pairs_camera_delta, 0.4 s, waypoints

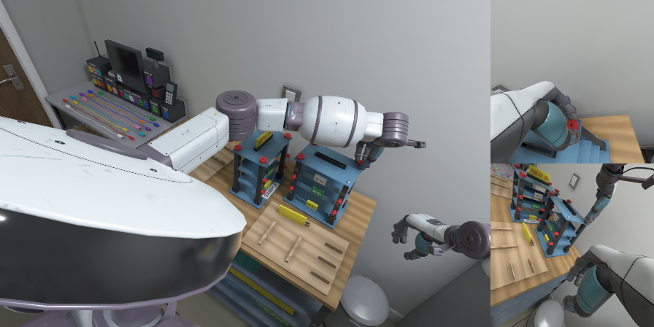R 486 252 791, -5 73 68, -3 -68 73, 31, tips 22 32 153, 33 84 154, 9 83 154. L 436 -6 967, -6 73 68, -13 67 -73, 18, tips 22 -38 153, 34 -75 155, 9 -77 154. Base. Camera 890, 5 -74 -67

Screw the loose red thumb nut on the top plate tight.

R: position x=+0 y=+0 z=+0 grip=-1 thumb thumb_x=+0 thumb_y=+0 thumb_z=+0 index index_x=+0 index_y=+0 index_z=+0 middle middle_x=+0 middle_y=+0 middle_z=+0 | L: position x=-2 y=+0 z=+0 rotation rx=-3.4 ry=+33.1 rz=+29.7 grip=-15 thumb thumb_x=+1 thumb_y=-11 thumb_z=-3 index index_x=-1 index_y=+7 index_z=-2 middle middle_x=+0 middle_y=+7 middle_z=-2 | base forward=+0 left=+0 turn_left=+0.0
